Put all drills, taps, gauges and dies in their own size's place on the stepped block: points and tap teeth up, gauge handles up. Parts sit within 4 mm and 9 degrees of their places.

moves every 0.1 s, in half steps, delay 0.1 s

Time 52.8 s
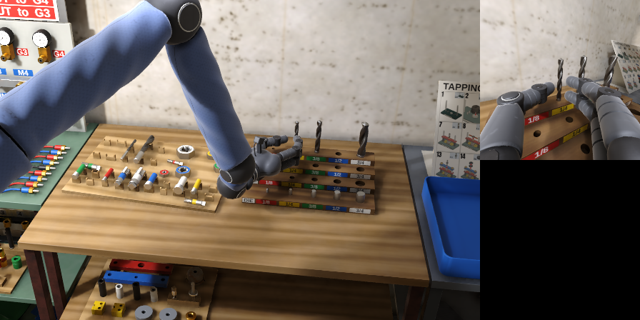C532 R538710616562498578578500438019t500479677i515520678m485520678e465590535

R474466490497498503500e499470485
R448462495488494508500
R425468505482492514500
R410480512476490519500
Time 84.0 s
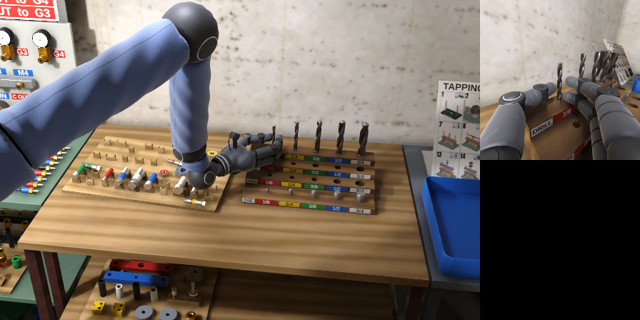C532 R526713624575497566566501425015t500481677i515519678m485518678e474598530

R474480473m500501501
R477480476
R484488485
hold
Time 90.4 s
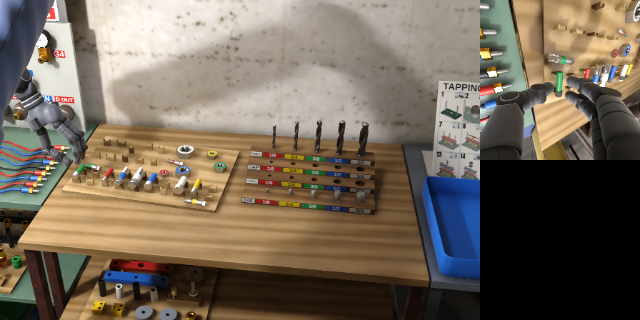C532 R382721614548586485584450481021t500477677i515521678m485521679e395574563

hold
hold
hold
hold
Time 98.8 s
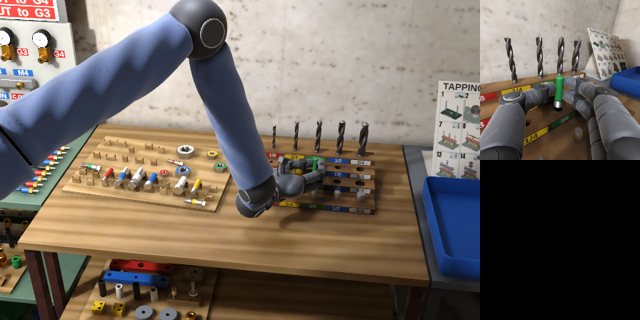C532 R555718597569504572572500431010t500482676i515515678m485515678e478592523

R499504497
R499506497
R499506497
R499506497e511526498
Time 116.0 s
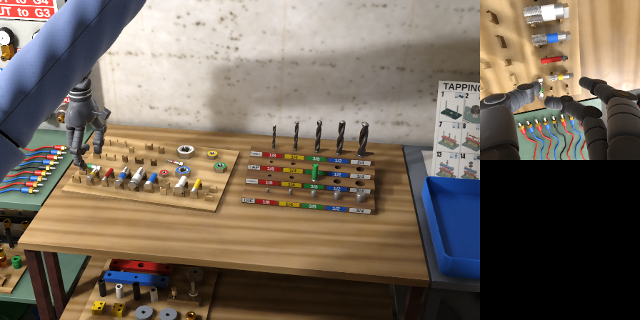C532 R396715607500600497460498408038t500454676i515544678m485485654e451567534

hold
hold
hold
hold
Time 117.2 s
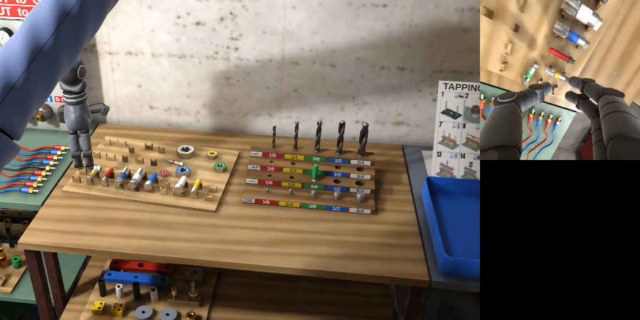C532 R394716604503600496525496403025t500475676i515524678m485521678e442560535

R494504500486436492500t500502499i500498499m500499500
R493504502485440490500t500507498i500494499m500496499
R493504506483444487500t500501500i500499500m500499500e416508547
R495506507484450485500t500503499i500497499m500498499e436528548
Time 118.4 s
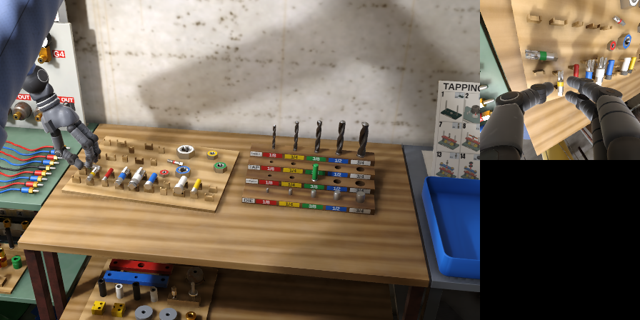C532 R392720609544589488585454475022t500477677i515522678m485521678e405567557

R500500500500490494500
R499496497501496498500
hold
hold
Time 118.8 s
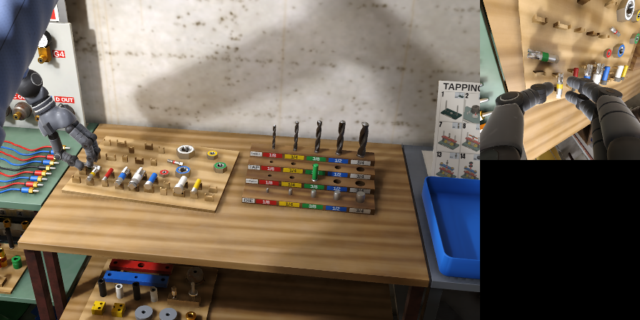C532 R392721609549587491585450482022t500477677i515522678m485521678e402568558

hold
hold
hold
R508506497500502500500
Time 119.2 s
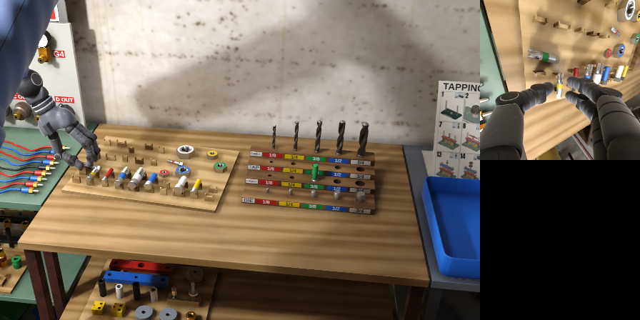C532 R392721609549587491585450481022t500477677i515522678m485521678e402568558

R515518495500504500500
R517524494
R516524493
R513520494
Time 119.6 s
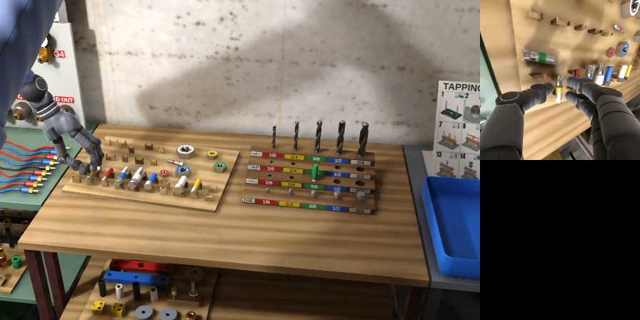C532 R395725609549587489584450480022t500477677i515522678m485521678e403570560

R510514495
hold
R501498496
R500496496
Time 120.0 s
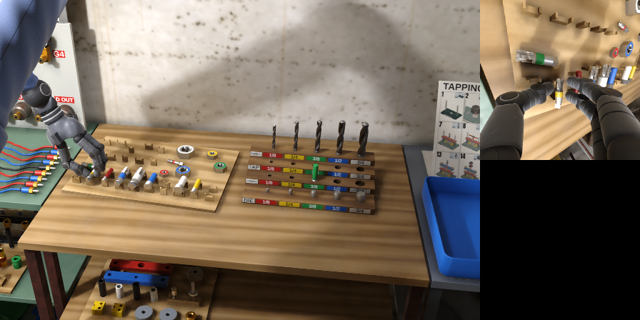C532 R396728608549587490585450480022t500477677i515522678m485521678e404573560

hold
hold
hold
Rt500505500i500494500m500495500
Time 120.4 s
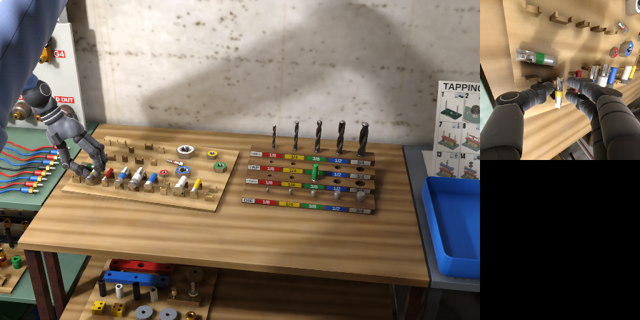C532 R396728608549587490585450480022t500477677i515522678m485521678e404573560

hold
Rt500505500i500494500m500495500
Rt500499500i500494500m500495500
Rt500499500i500494500m500495500
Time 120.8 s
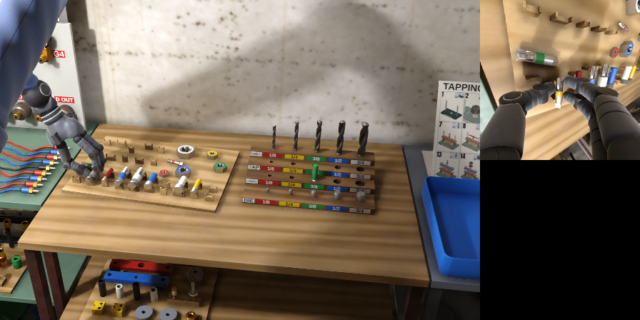C532 R396728608548587490585450480012t500481677i515516679m485516678e404573560

Rt500502499i500498499m500500499
Rt500508498i500496498m500498499
Rt500513495i500493496m500494497
Rt500515494i500490495m500490496
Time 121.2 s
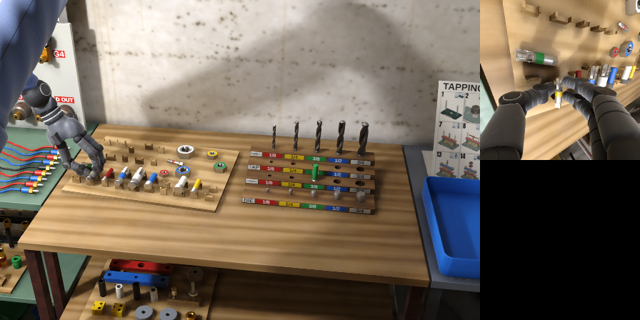C532 R396728608549587490585450480010t500482677i515514678m485515678e404573560

hold
Rt500509497i500493498m500493498
Rm500494498
hold
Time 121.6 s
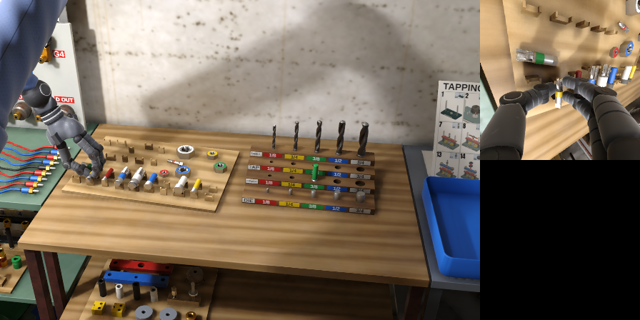C532 R396728608549587490585450480009t500482676i515513678m485514678e404573560

hold
R501482498
R501464498
R510446497504502501500t500510496i500493497m500493497
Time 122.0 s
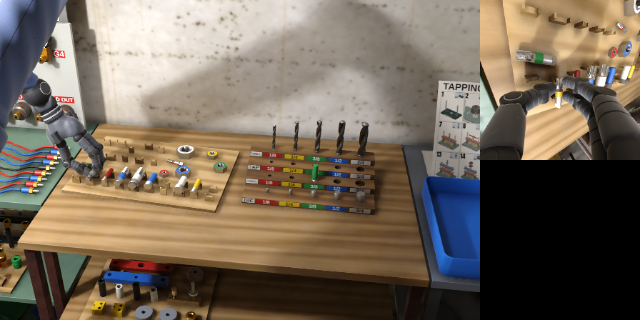C532 R397726608548587490585450480009t500482677i515513678m485514678e404572560

R523438496507502503500
R546446498515504506500e564470461
R563464497521506506500t500511496e561460453
R574476496525508507500t500513495i500491497m500491497e544448446
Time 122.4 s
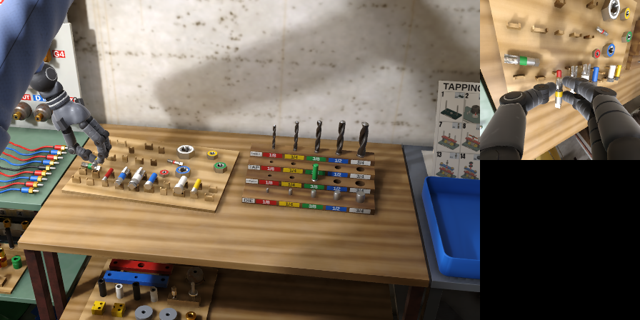C532 R404716608545589496586455474009t500482676i515513678m485514677e414564552

R577478495527506508500i500490496e537446443
R579482494527506508500e563464443
R581484495529504509500e589486442
R583486496529504509500
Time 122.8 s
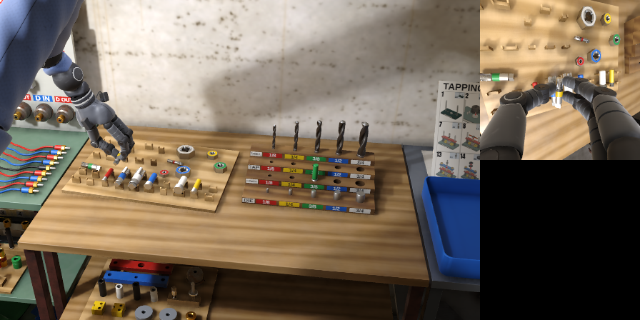C532 R420712608540591511586467462008t500483676i515513678m485514678e425553539

R586486494529504507500t500512495i500491496
R591484497533504504500t500510496i500492497m500492497
R594484495533504502500t500512495i500491497m500491497
R598486495534504500500t500513494i500490496m500490496e564498439
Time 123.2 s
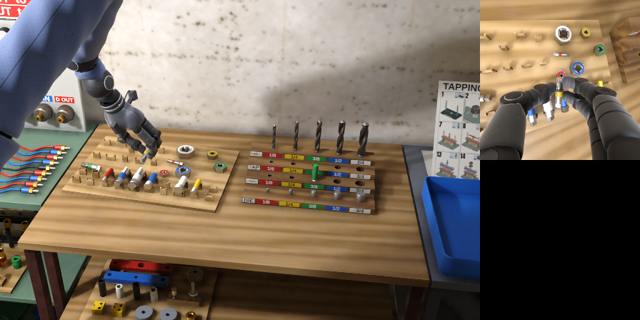C532 R440710608536588531587481454009t500483676i515513678m485514678e445551524

R600488496536502497500e555502446
R603488495536502495500t500513495e551506451
R603490495534504494500
R602490496533504491500
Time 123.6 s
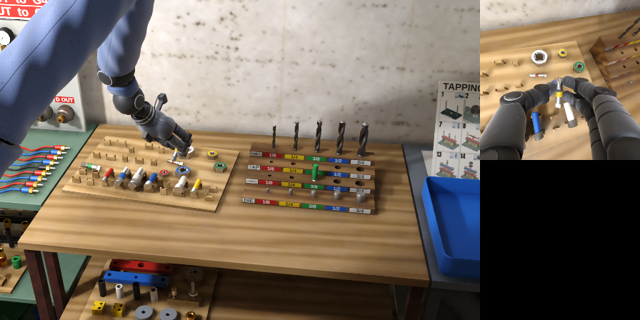C532 R462708608538577551585492449008t500483676i515513678m485514678e458550510

R603492499534504490500
R604492497533504487500
R602494496532506484500
R603494499532506482500
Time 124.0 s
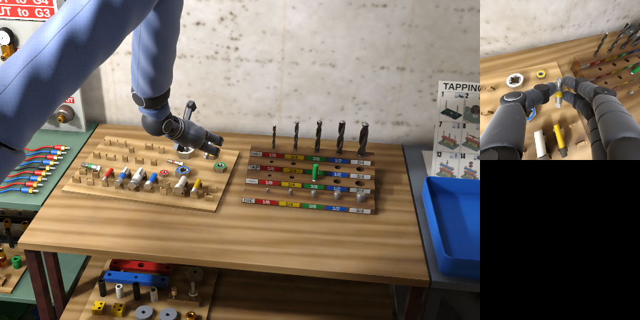C532 R485707608546560566583498445008t500483676i515513678m485514678e466553503

R601496500532506482500
R603498499531508480500
R604500497529510479500
R603500499528510477500
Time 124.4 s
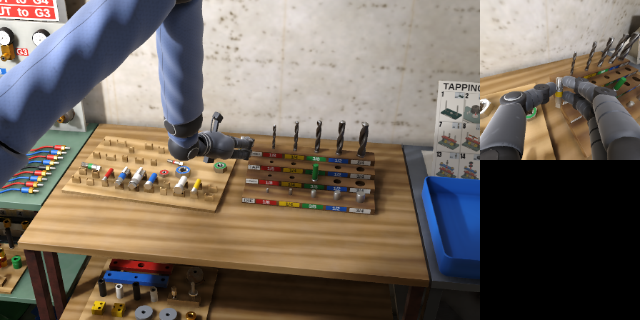C532 R507706608556538574580500440008t500483676i515513678m485514678e471560505

R601500500528510477500
R600502502528510477500
R594508502526510478500
R583516502521510478500e506594562
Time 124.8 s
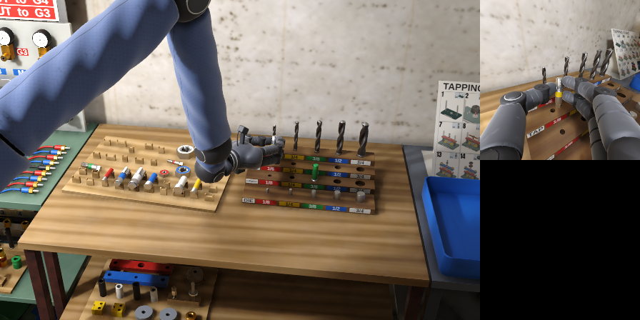C532 R529707609565513575575500434008t500483676i515513678m485514678e471572517

R565522504517508483500e509588549
R538526506510504491500e515572527
R518522505e517554513
R504508501t500511496i500492497m500492497
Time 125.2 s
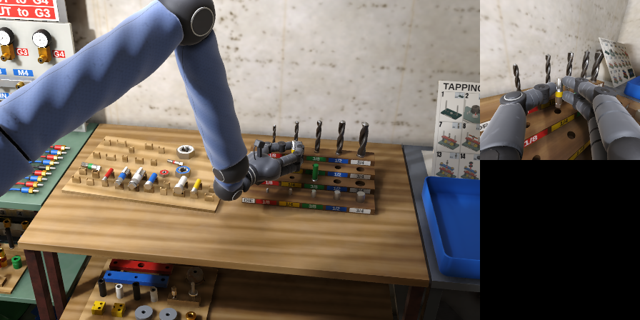C532 R541712610569500572572500431008t500483676i515513678m485514678e472587527

R498498499501500498500t500509497i500493498m500493498
hold
Rt500509496
R501498498i500493497m500493497
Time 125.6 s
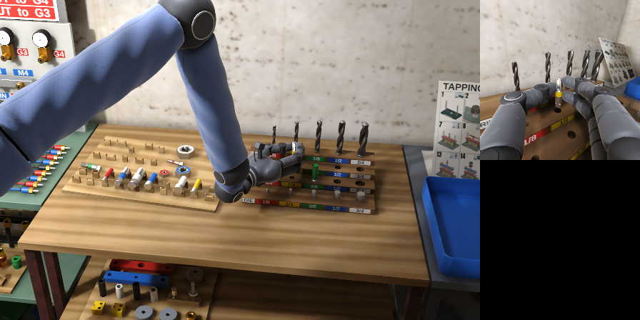C532 R541712610569499572572499431009t500483677i515514678m485515678e472589527

hold
hold
hold
hold
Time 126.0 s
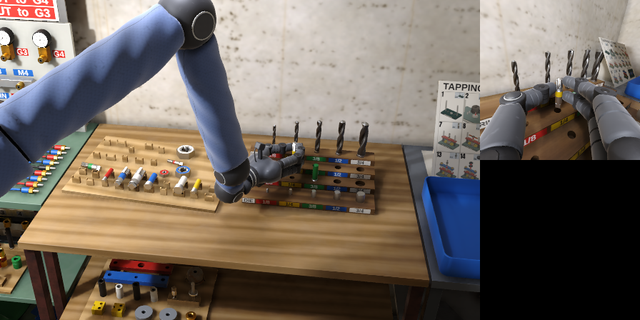C532 R541713610569499572572499431009t500483676i515513678m485514678e473589528

hold
hold
hold
R499496497499500502500
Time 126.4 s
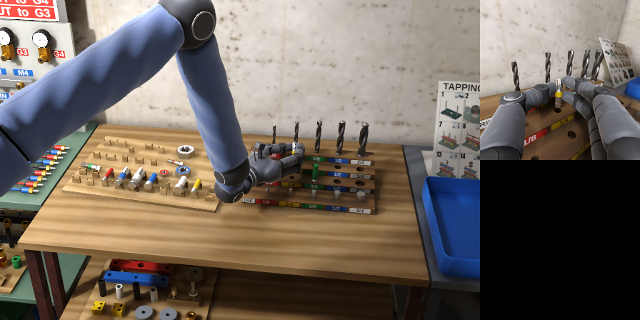C532 R541713610569499572572499431009t500483676i515513678m485514678e473589528

R499498497499500504500
R499498497499500504500
R499498497499500504500
R499498497499500504500
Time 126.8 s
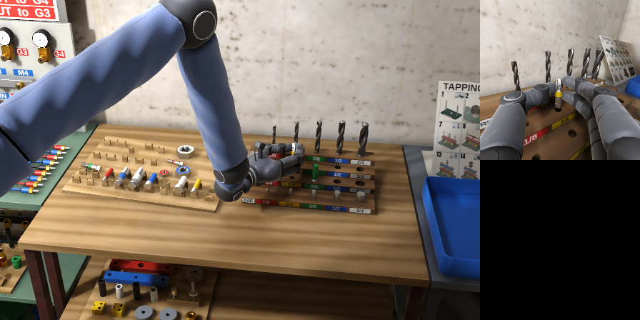C532 R541713610569501572572500431009t500483676i515513678m485514678e473588526

R499500497499500504500
R500502496
R500504496
R501506498
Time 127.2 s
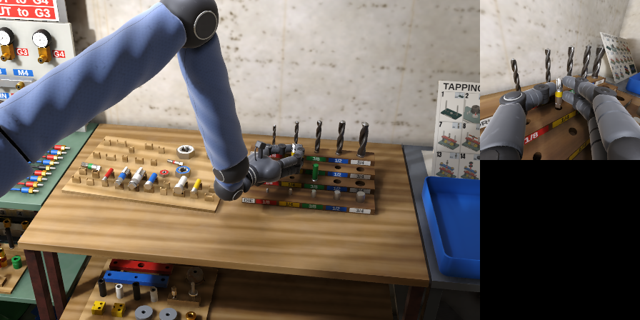C532 R541714610569503572572501431009t500483676i515513678m485514678e474588525

R501506498
R499506497
R497508497t500510496
R499510497499500502500t500511496i500492497m500492497
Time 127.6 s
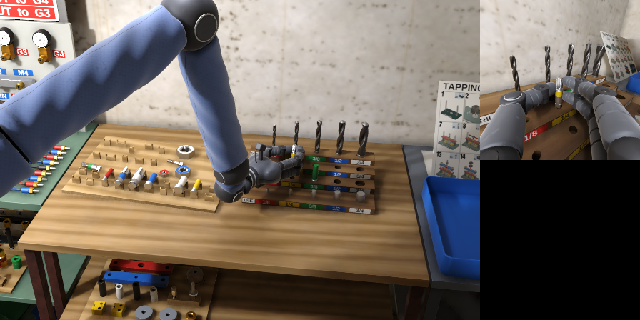C532 R541715610569503572572501431009t500483676i515514678m485514678e474589526

Rt500512495i500490496m500491496
Rt500513495m500490496
R498506495
hold
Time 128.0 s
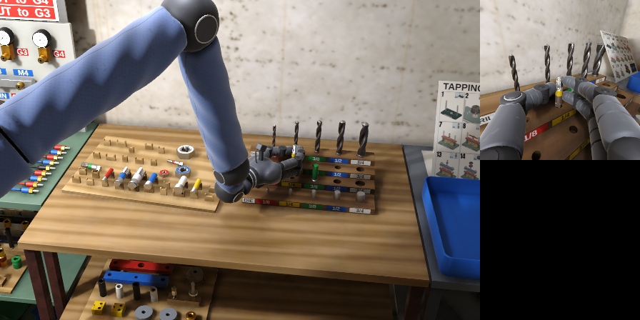C532 R541716611569503572572502431008t500483676i515514678m485514677e474590526

hold
hold
hold
R497496497
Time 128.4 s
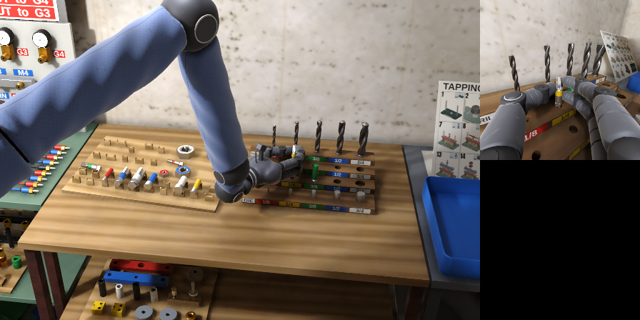C532 R541716611569503572572502431008t500483676i515514678m485514677e474590526

R497488497
R498486495500500500500
Rt500509497i500493498m500494498
hold
